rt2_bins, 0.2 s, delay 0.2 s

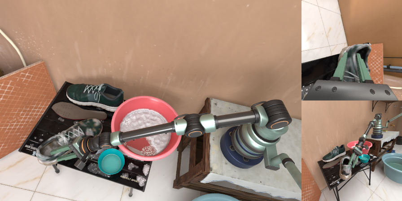R 730 195 566, 78 21 -59, 62 -30 72, 28. Camera 452 429 1401, -3 -58 -82, -97 -18 16

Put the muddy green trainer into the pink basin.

0 128 128 128 128 128 128 201
